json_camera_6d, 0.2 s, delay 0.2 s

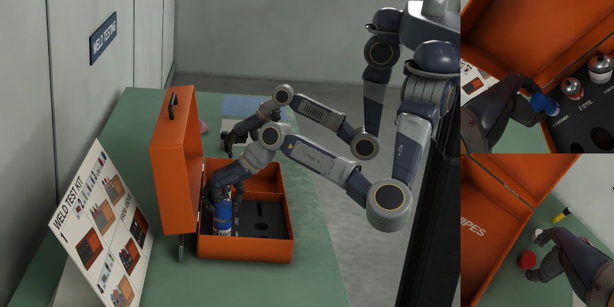R 41 2 1934, -7 91 40, -100 -6 -3, 64, tips 15 7 124, 24 86 126, 6 86 126, -10 40 66, -21 39 60. L -19 132 1467, -7 91 40, 99 10 -5, 36, tips 14 -20 124, 24 -71 125, 7 -71 125, -10 -43 56, -22 -42 51. Base. Camera 837, 7 -91 -40
{"right": {"position": [0.041, 0.002, 1.934], "rotation": [0.006, 0.403, -0.915, -0.997, -0.063, -0.035], "gripper": 0.064, "thumb": [0.015, 0.007, 0.124], "index": [0.024, 0.086, 0.126], "middle": [0.006, 0.086, 0.126], "ring": [-0.010, 0.040, 0.066], "little": [-0.021, 0.039, 0.060]}, "left": {"position": [-0.019, 0.132, 1.467], "rotation": [0.087, -0.396, 0.914, 0.994, 0.097, -0.053], "gripper": 0.036, "thumb": [0.014, -0.020, 0.124], "index": [0.024, -0.071, 0.125], "middle": [0.007, -0.071, 0.125], "ring": [-0.010, -0.043, 0.056], "little": [-0.022, -0.042, 0.051]}, "base": [0.000, 0.000, 0.000]}

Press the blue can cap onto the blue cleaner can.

{"right": {"position": [0.042, 0.001, 1.934], "rotation": [0.006, 0.402, -0.915, -0.997, -0.065, -0.035], "gripper": 0.064, "thumb": [0.015, 0.007, 0.124], "index": [0.024, 0.086, 0.126], "middle": [0.006, 0.087, 0.126], "ring": [-0.010, 0.040, 0.066], "little": [-0.021, 0.039, 0.060]}, "left": {"position": [-0.017, 0.131, 1.467], "rotation": [0.088, -0.396, 0.914, 0.994, 0.097, -0.054], "gripper": 0.021, "thumb": [0.017, -0.049, 0.116], "index": [0.022, -0.056, 0.122], "middle": [0.006, -0.057, 0.121], "ring": [-0.011, -0.042, 0.056], "little": [-0.022, -0.042, 0.051]}, "base": [0.000, 0.000, 0.000]}
